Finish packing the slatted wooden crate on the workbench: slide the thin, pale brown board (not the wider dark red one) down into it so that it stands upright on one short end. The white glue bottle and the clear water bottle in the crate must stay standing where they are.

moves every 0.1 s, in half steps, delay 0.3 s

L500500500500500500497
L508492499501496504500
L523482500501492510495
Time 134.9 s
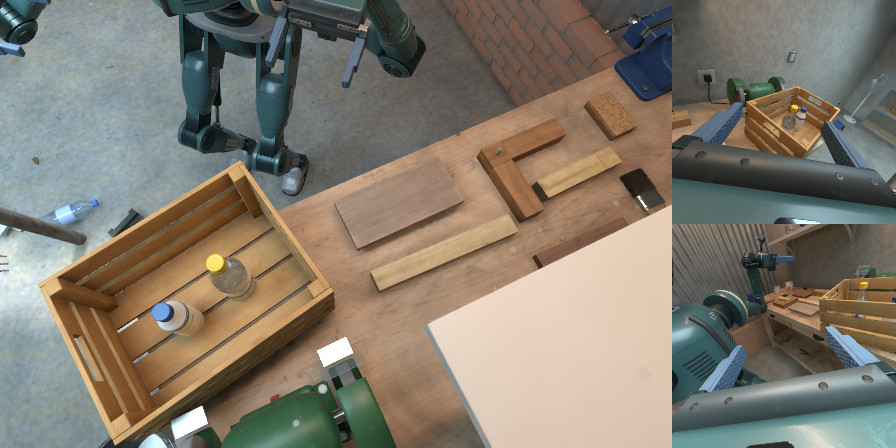C571 R360656404597518483482500402110e299706457 L485638362470517406405497530110e531697422

L541474502502486516500
L557472505504480522495
L567480510506478528500
L574490516504478530495
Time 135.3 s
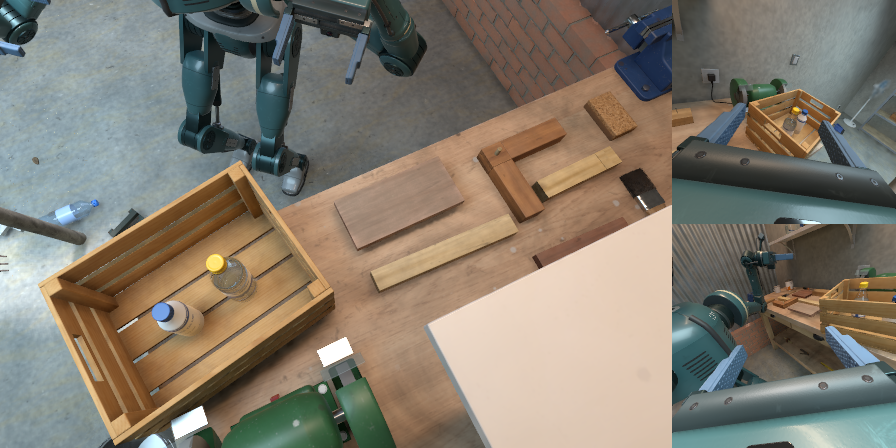C571 R360656404597518483482500402110e299706457 L488636362472516405404492527102e531696422

L575506520503478533500
L575516524503480533495
L573528527503480533500
L572536529504482535495
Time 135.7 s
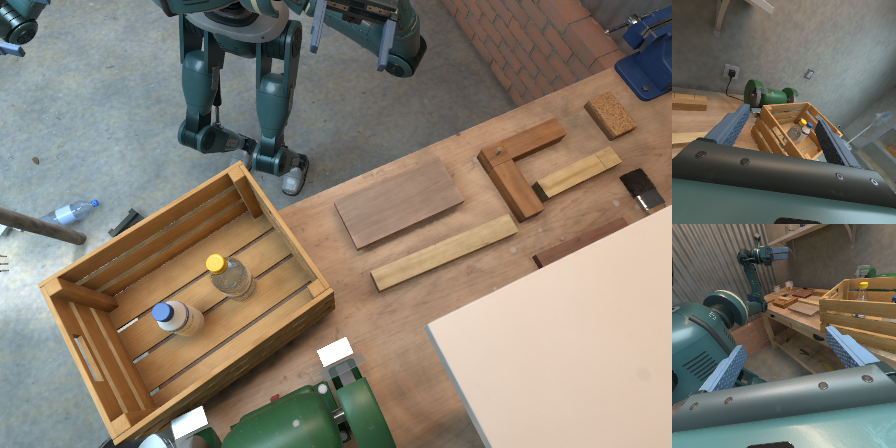C571 R360656404597518483482500402110e299706457 L504633365485515402405469509092e531698421

L571546532502484535500e478552521
L569554533502484535495e480556539
L567562533502484535500e482560555
L565568534502486535495e474560552
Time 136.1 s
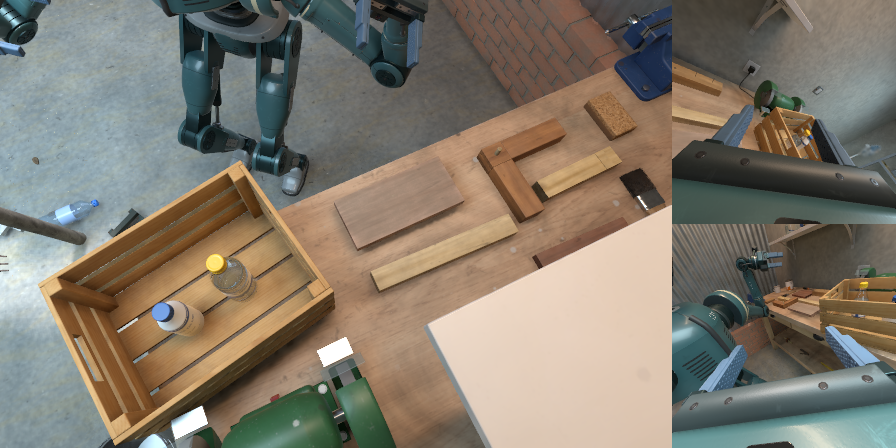C571 R360656404597518483482500402110e299706457 L520641371494514401416446497082e526707423

L563574535503488537500e466560555
L561578533501490538495e459558551
L558586532503492537500
L555590529503492537500
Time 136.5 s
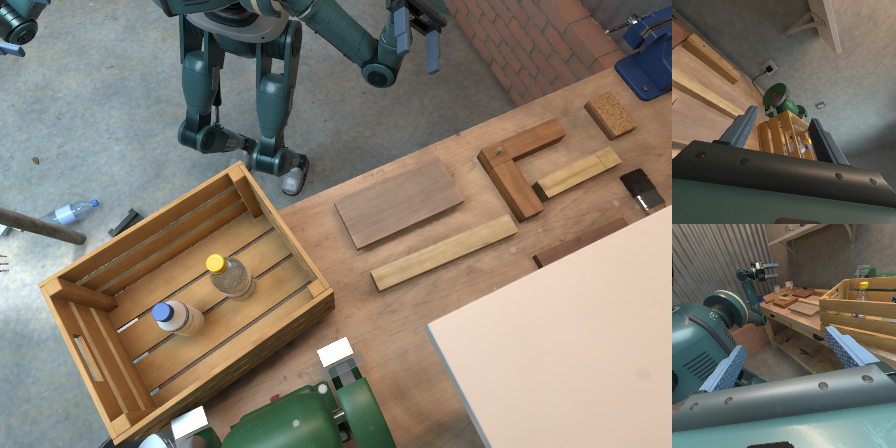C571 R360655404597518483482500402110e299706457 L534655378500515401434426489072e520720434

L547594525501494538500e448546538
L542598523501496538500e449542548
L539602520503498537500
L533604516503500539497
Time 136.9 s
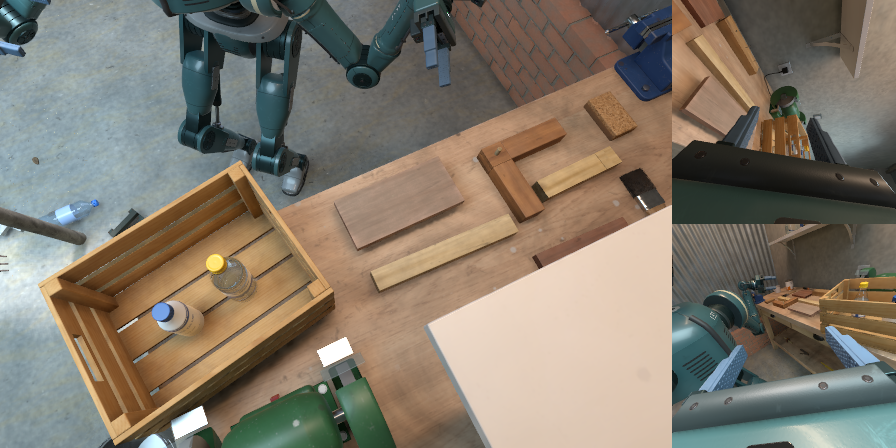C571 R360656404597518483482500402110e299706457 L544671384501516401454412485067e513729439

L524608508503504539500
L514608503503506537500
L505604496504508535500e467516501
L498594488505512532500e476510498
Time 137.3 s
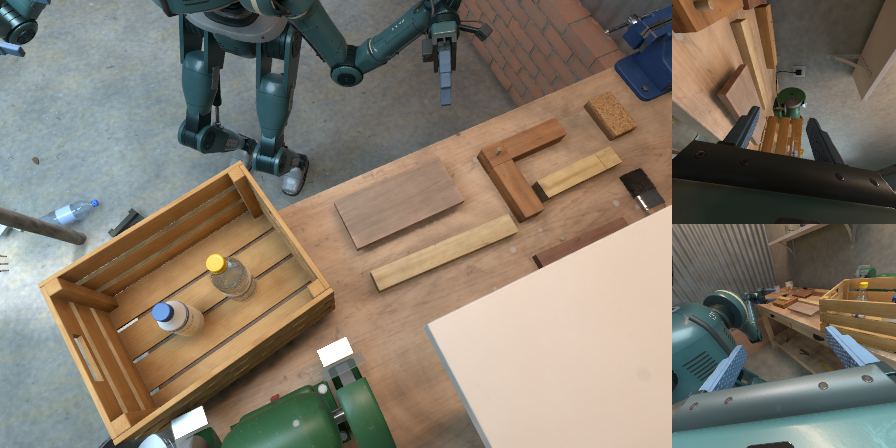C571 R360656404597518483482500402110e299706457 L552696388496518402484403483064e500738447

L493576486505512526500e485506499
L492554488504508518500e489504500
L494530494503504509500
L497512497
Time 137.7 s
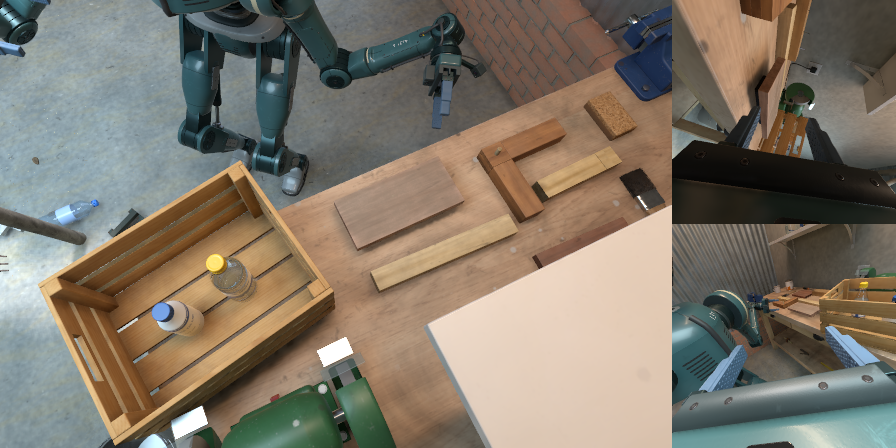C571 R360655404597518483482500402110e299706457 L552715386484518403505402481064e494740447

hold
L500498500500500500500
hold
L500502487
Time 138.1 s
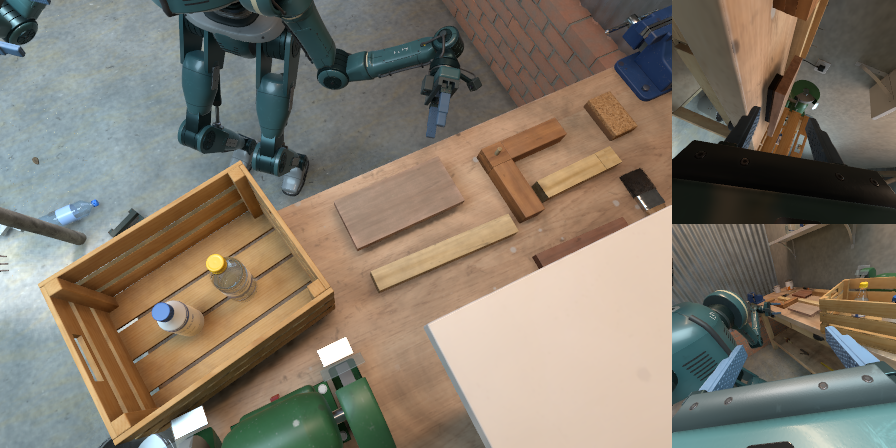C571 R360656404597518483482500402110e299706457 L551720386481518403509403480064e493741447

L498510465
L495514440
L492516424500502500500
L489512423e494498460
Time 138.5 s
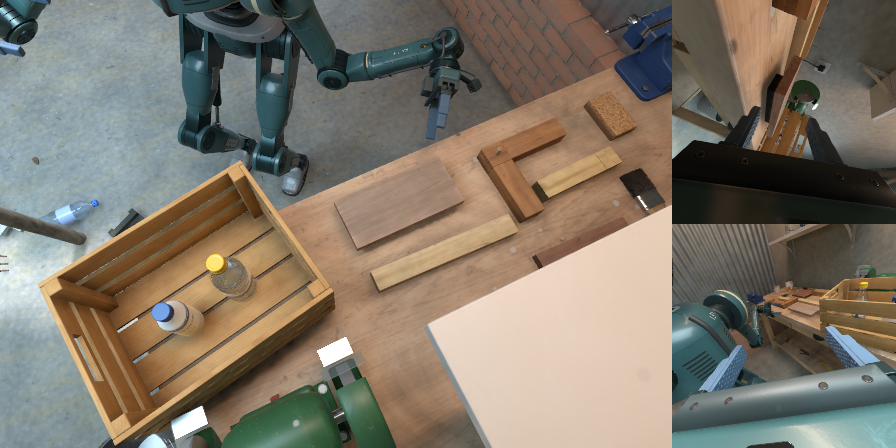C571 R360656404597518483482500402110e299706457 L551720384481518403509403480064e493741447

L489506434e493498462
L491502446e494496472
L493500458e497496480
L494500472
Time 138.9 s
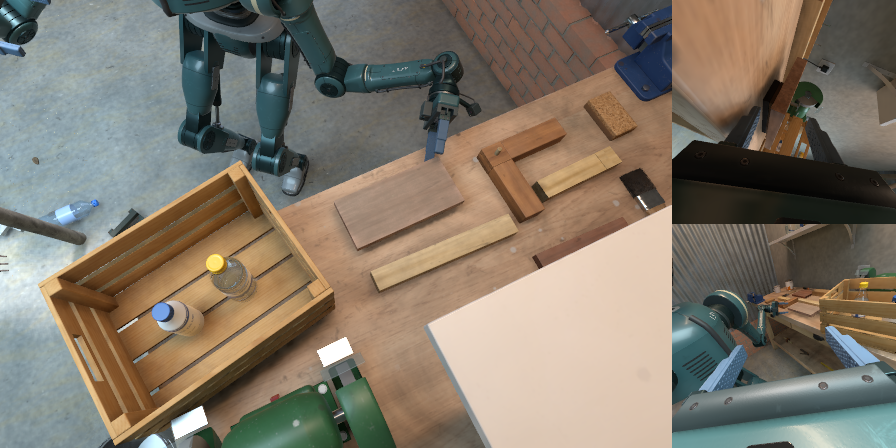C571 R360656404597518483482500402110e299706457 L549723369480518404509403480064e492740441

L497500486
hold
L501500502500500500460
L501500502500500500460
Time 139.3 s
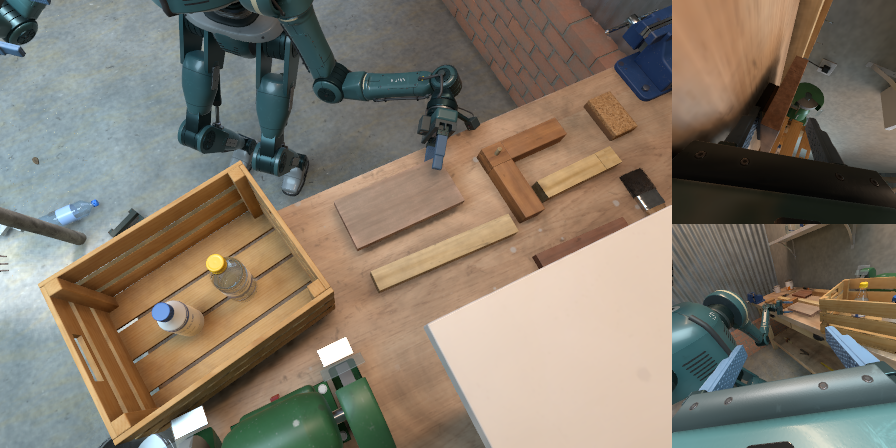C571 R360656404597518483482500402110e299706457 L547723361480518404509403479064e492740436

L500500500500500500460
L500500500500500500460
L500498500500500500460
L500498500500500500466
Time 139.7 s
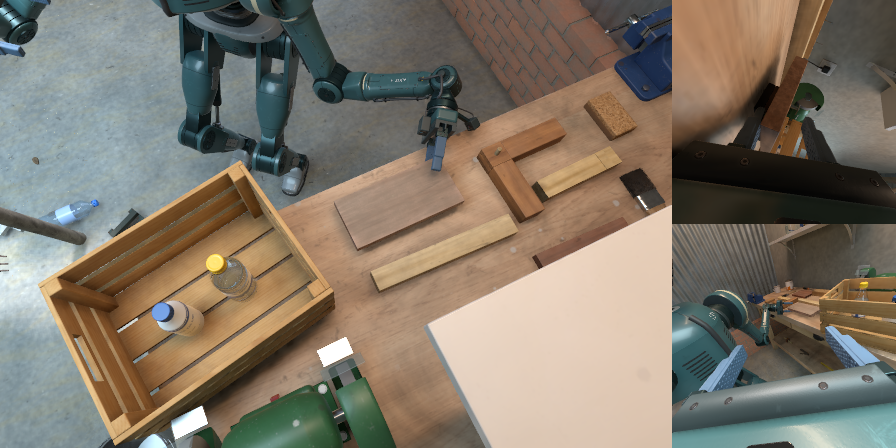C571 R360656404597518483482500402110e299706457 L547723361480518404509403479048e492740436

hold
hold
L498504501
hold
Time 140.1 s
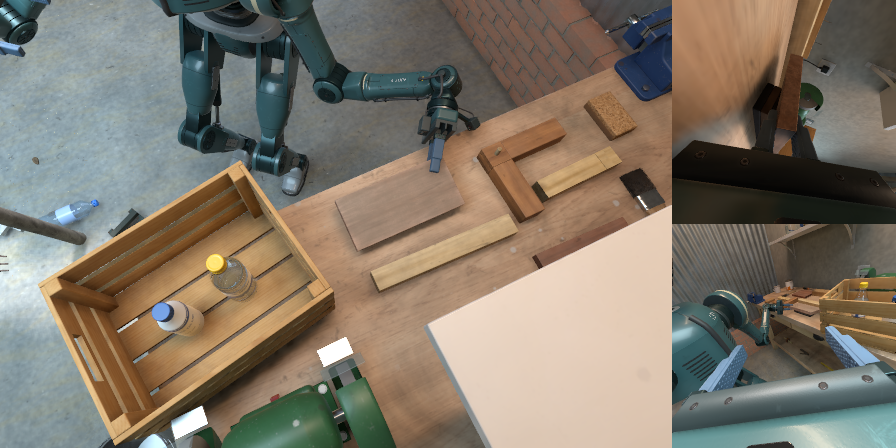C571 R360655404597518483482500402110e299706457 L547722361481518404509402480020e492740436

hold
L496482495500504500500
L492458490495508498500
L488424483489514493500
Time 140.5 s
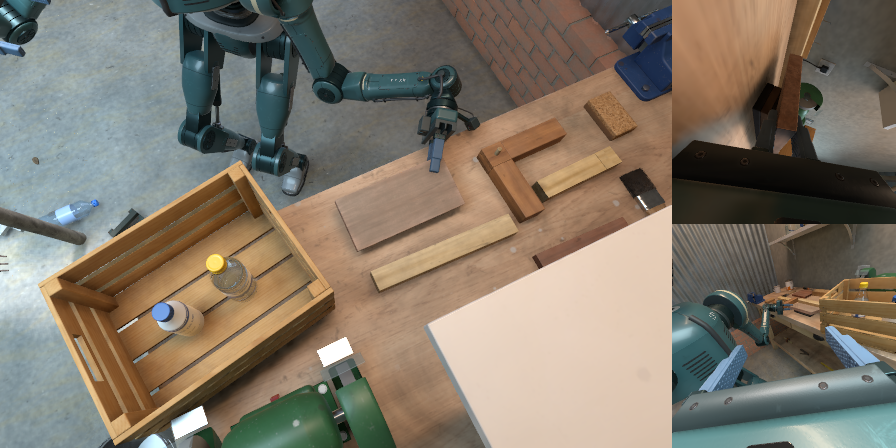C571 R360656404597518483482500402110e299706457 L547722361481517403509402481020e491740436

L484404478483516493500e533478467
L482392473481516494500e534472458
L480392469481514494500e532470459
L478394468484512491500e533466461
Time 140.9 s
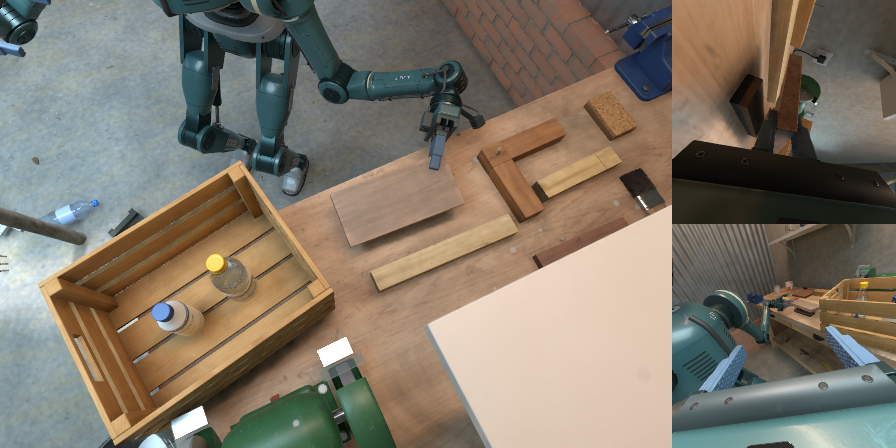C571 R360656404597518483482500402110e299706457 L545712358474515405504401483020e495738434

L475396466484512491500e530464459
L473398465485510488500e530462459
L469400462485508488500e529462462
L464402460487506488500e527460463
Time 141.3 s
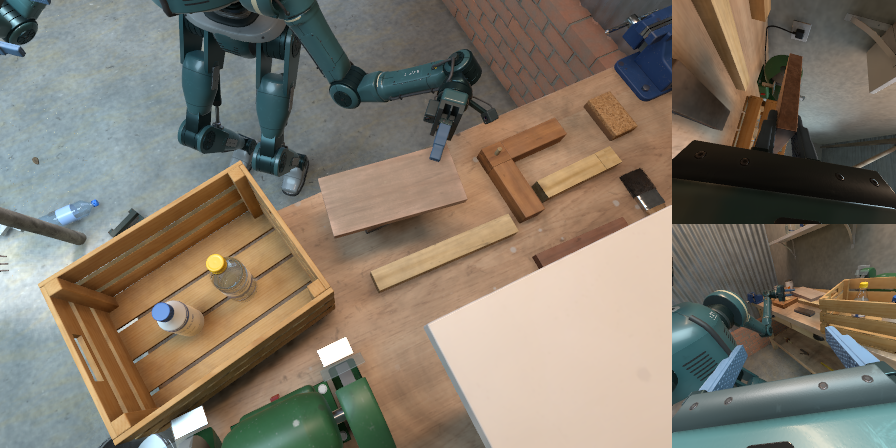C571 R360655404597518483482500402110e299706457 L541690351465507407495400494020e503731426

L462404458489506487500e527456463
L459410457491506486500e526452465
L456414454493504486500e527450469
L451418452494502483500e526448472
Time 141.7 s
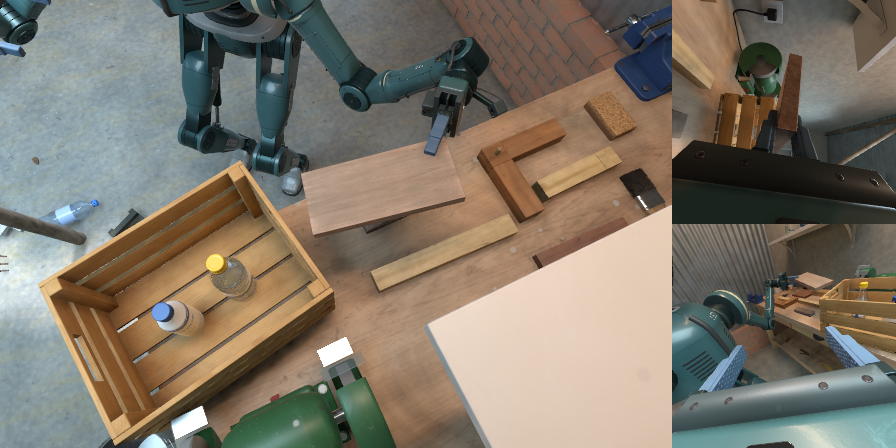C571 R360656404597518483482500402110e299706457 L534670343460504408485401503020e509723418

L446420451496500482500e527446473
L444424450495500481500
L440430451497500480500
L434436452500500477500
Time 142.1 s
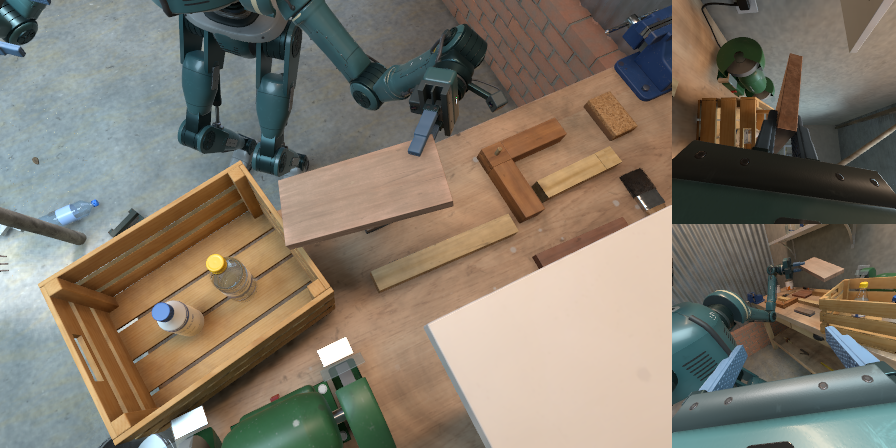C571 R360656404597518483482500402110e299706457 L524652333458506409472404506020e516712412

L428440454502498476500
L432450459501498478500
L438458465501500480500e518426491
L442464468501500480500e510426488
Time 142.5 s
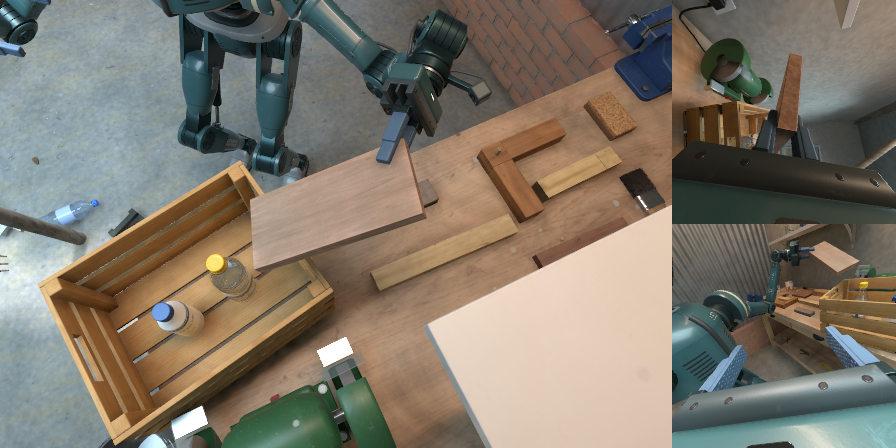C571 R360656404597518483482500402110e299706457 L511639322460515409455411505020e523698408

L445468471501500480500e489444470
L443472472501500480500e461468444
L433470469503500478500
L420468467503500473500
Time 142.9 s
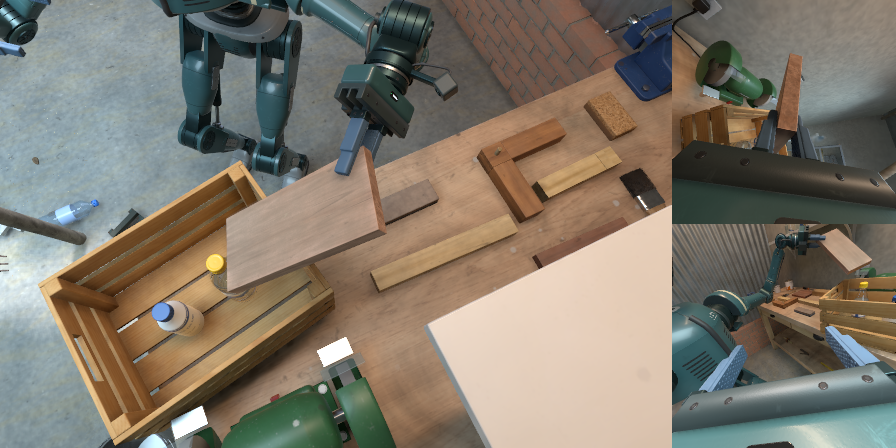C571 R360656404597518483482500402110e299706457 L498631314465524409440420502020e528681407

L412464468504500471500
L406468470504502469500
L405472472505502466500
L406476476505502466500
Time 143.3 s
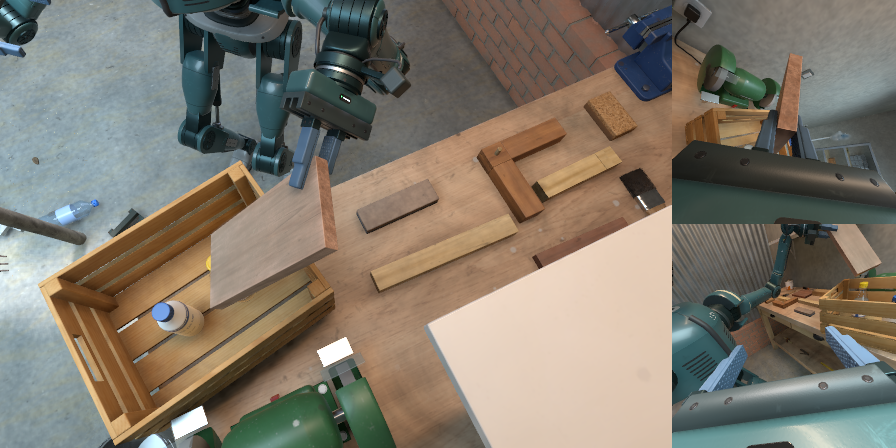C571 R360656404597518483482500402110e299706457 L483625308471535411425434498020e517672393

L406476481505504466500
L407482483505504466500
L407484484503504467500
L409484488503506467500
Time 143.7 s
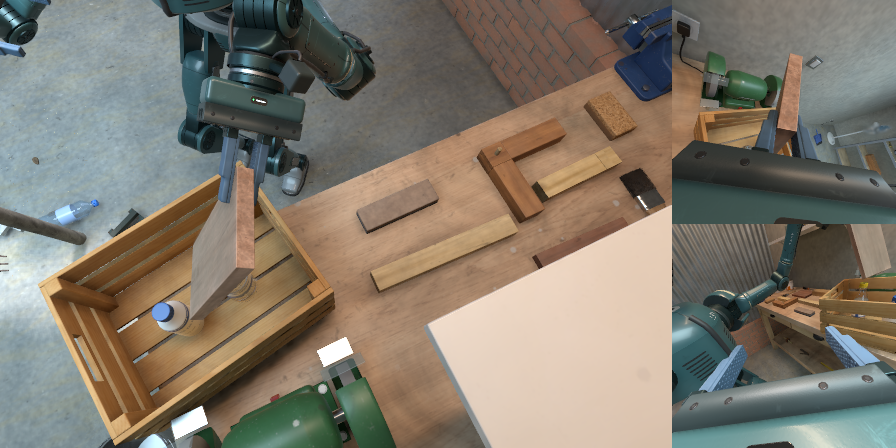C571 R360656404597518483482500402110e299706457 L463620302481546413410456496020e500660382

L412486491505506466500
L419488493504506469500
L430490495501504474500
L450492497500504483500
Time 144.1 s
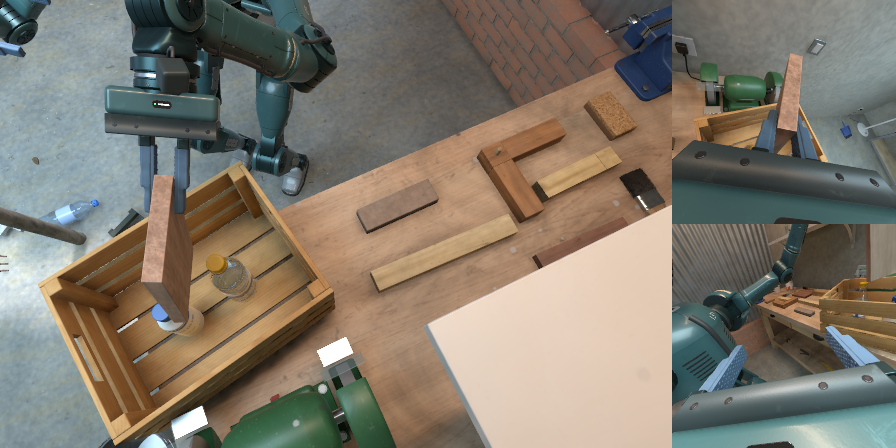C571 R360656404597518483482500402110e299706457 L442617299493555417401484498020e478646378

L468494499500502489500
hold
L496496501
hold
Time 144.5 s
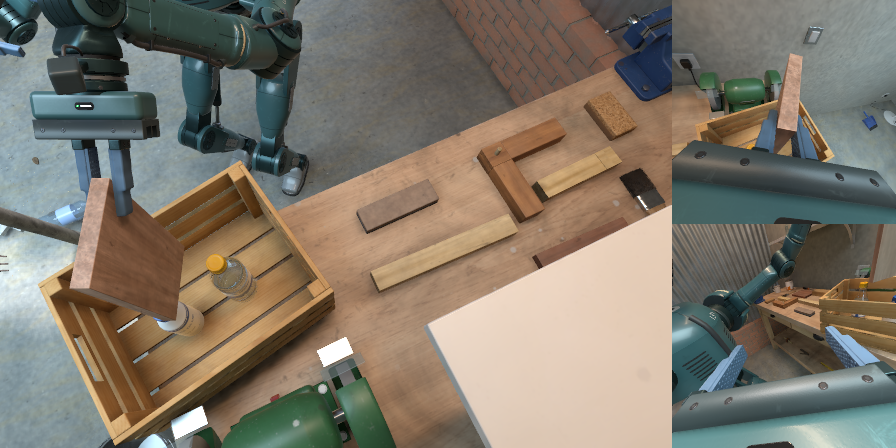C571 R360656404597518483482500402110e299706457 L430616298499557418400499500020e467640379

L501498502497502499500
hold
hold
L502516499500492500500e511502500
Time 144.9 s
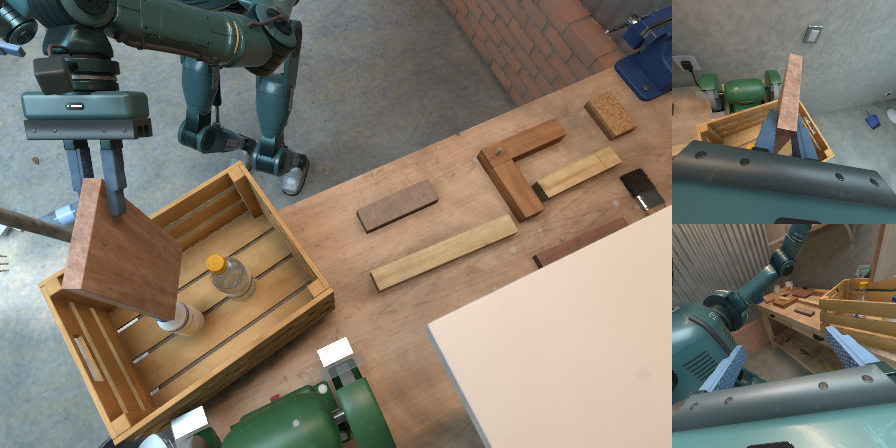C571 R360656404597518483482500402110e299706457 L430616298499557418400499500020e466639379

L502540499500484500500e518510496
L499566498498476501500e515528488
L495586498498472501500e512532487
L493598498500472500500e516530492
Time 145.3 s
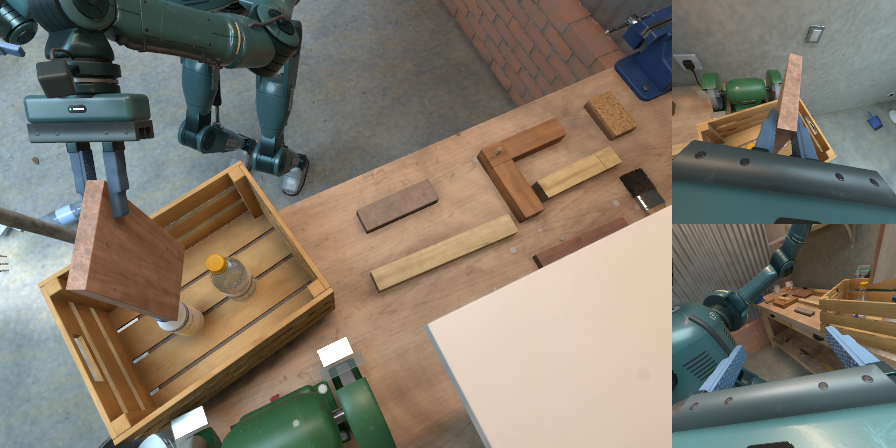C571 R360656404597518483482500402110e299706457 L430619298502557418400500497020e468640379

L496602501500478500500e521528493
L499604503500488500500
L501604502
L500602500
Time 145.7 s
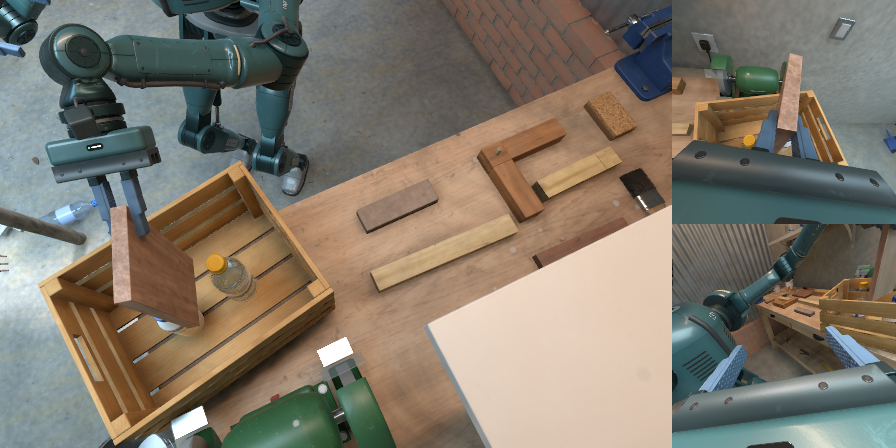C571 R360656404597518483482500402110e299706457 L429637297518557420402500478020e471646377

L501596502
L499580503
L501562502
L499544503
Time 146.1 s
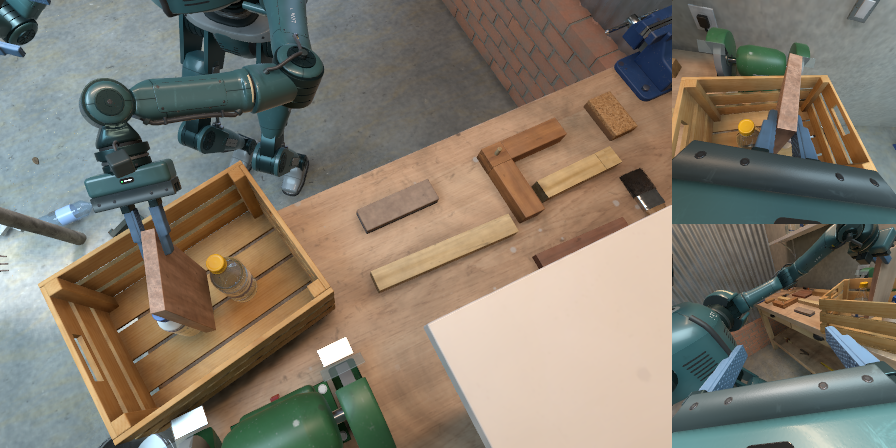C571 R360656404597518483482500402110e299706457 L429659297520557420403499475020e477656376

L501532502
L500522500
L500518500
L499512503
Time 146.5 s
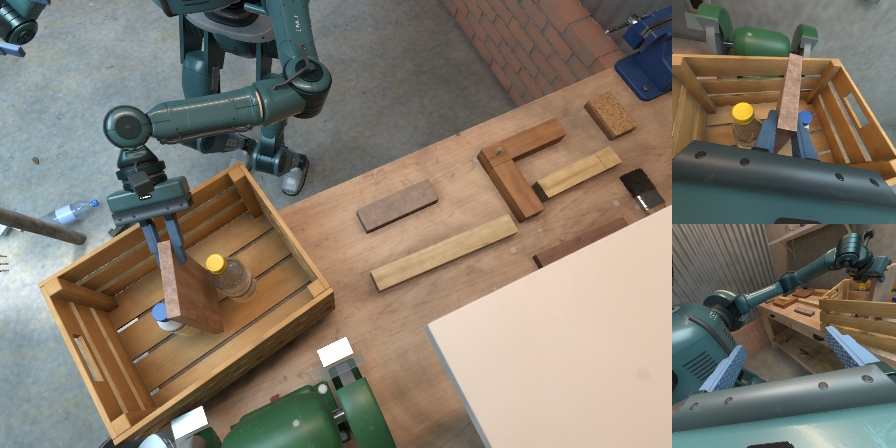C571 R360656404597518483482500402110e299706457 L429673297520557421403499475020e481665375

L500512500
hold
hold
L500506500
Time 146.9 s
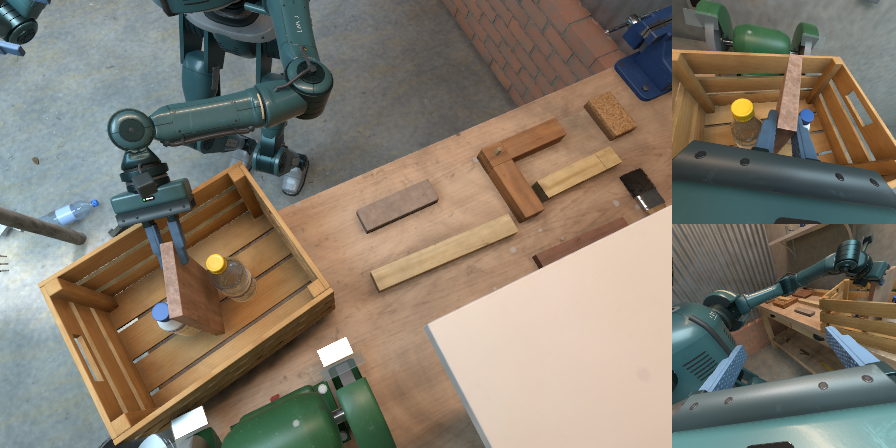C571 R360655404597518483482500402110e299706457 L429674297520556420403499475020e481665376

L499502498504500499522
hold
hold
L501498502
hold
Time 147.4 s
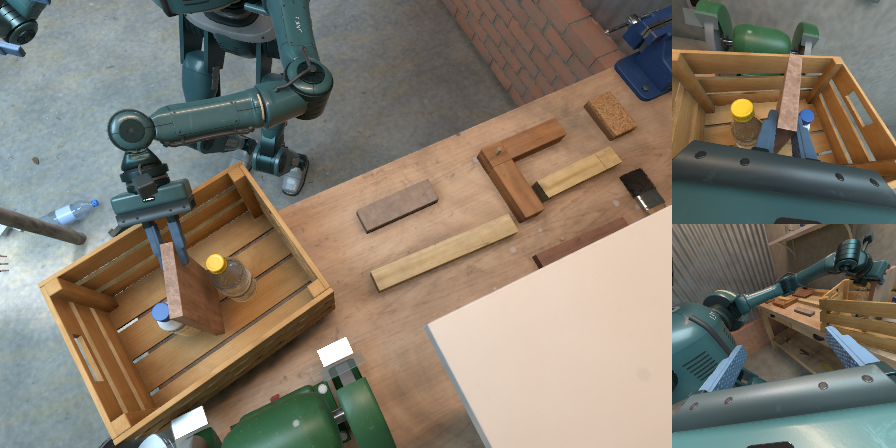C571 R360656404597518483482500402110e299706457 L429674297521557421403500475025e481665375

L500500500
L501500502500498500508
L497490514
L491478529500500500520
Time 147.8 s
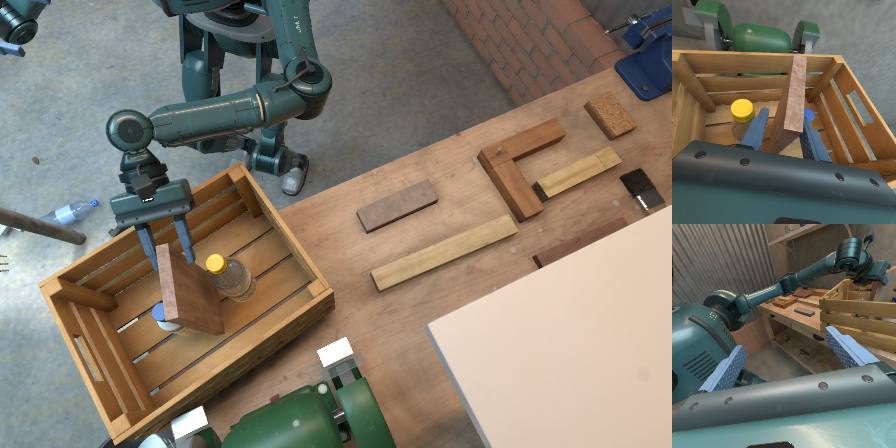C571 R360656404597518483482500402110e299706457 L429674297521557421403500475042e481665375

L486464545
L486454556500500500528e508462506
L482442564e505438509
L482436564500500500529e501436510
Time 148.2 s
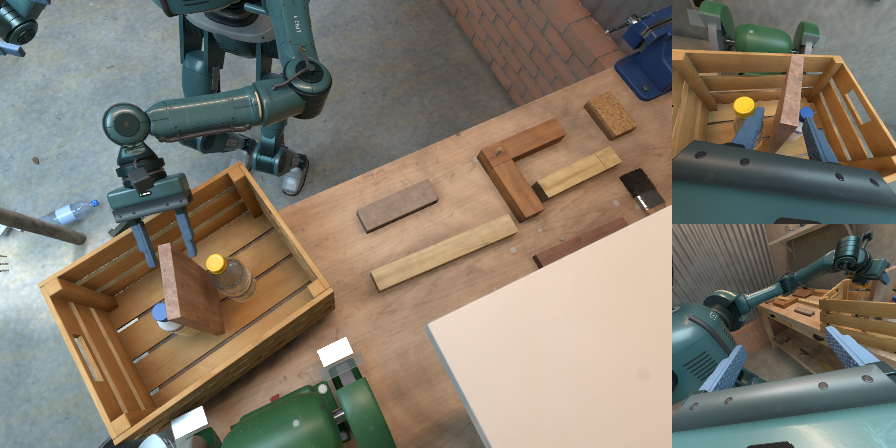C571 R360656404597518483482500402110e299706457 L428671301521557421403500474063e481663376

L484440557e498440511
L487448547502500499518e496448512
L491462535e495458510
L494474524e497466510
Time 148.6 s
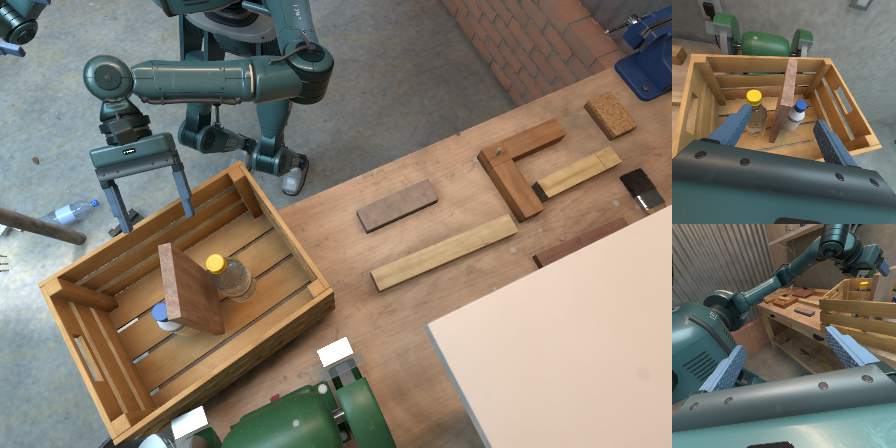C571 R360655404597518483482500402110e299706457 L425659314521557420403500475097e482651378

L496486512e500480506
Le501492504
L500500500
hold
